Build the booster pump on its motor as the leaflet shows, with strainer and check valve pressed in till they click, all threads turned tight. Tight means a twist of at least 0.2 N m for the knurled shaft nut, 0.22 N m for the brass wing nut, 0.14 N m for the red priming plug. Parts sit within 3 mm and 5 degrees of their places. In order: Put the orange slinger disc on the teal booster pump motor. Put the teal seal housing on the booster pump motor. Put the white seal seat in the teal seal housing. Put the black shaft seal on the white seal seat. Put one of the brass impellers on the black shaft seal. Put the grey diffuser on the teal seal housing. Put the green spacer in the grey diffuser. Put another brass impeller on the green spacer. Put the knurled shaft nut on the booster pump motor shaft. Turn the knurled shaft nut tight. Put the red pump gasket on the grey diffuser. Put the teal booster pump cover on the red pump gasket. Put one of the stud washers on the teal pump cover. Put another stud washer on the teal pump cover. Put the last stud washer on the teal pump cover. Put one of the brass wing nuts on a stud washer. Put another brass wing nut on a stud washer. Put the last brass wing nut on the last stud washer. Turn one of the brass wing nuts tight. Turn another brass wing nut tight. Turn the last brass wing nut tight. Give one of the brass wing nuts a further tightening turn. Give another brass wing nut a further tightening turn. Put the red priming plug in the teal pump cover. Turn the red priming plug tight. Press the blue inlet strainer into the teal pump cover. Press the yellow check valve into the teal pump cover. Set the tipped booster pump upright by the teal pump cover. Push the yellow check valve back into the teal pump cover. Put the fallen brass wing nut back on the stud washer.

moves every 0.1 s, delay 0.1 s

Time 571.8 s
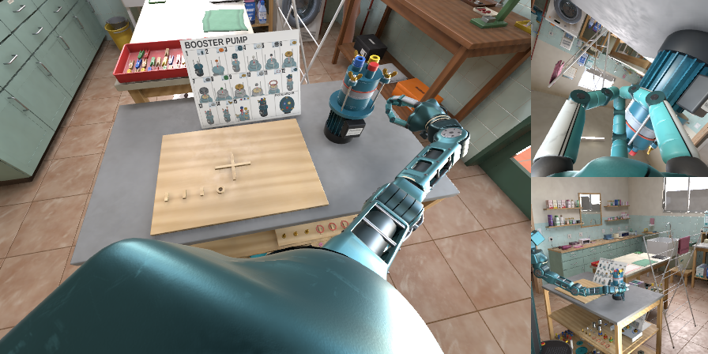C557 R603611392455524586411500454000t500490650i507504651m494503652e563600291 E534557

Rt500505497i493496495m509495494
Rt500517490i479488483m523487481
Rt500527481i468482468m533481466
Rt500519487i475486478m527485475
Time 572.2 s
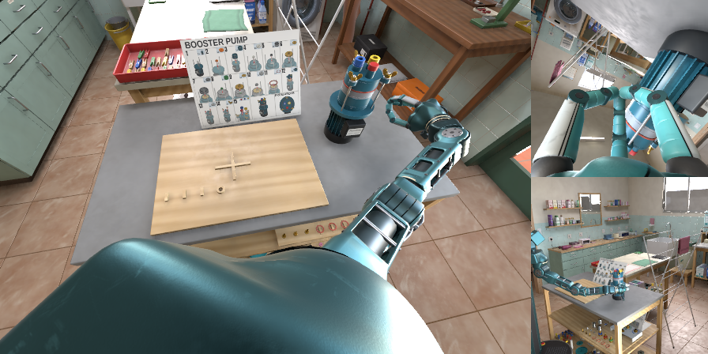C557 R603611392455524586411500454000t500492649i507504649m495503651e564600291 E534557

Rt500512493i483490487m520489484
Rt500505497i491495494m512493491
Rt500499500i498499499m504497497
Rt500495502i503502502m499500500
hold
Rt500497501
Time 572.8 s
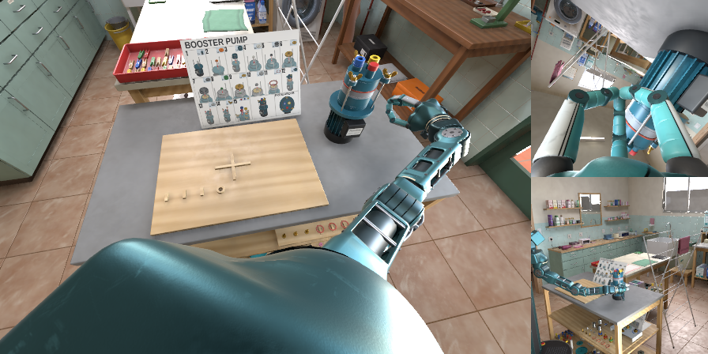C557 R603611392455524586411500454000t500490649i508504649m494503651e564600291 E534557

Rt500512493i486492489m516491488
Rt500524484i473484474m528484473
Rt500527481i469482468m532482466
Rt500519487i477486478m525485476
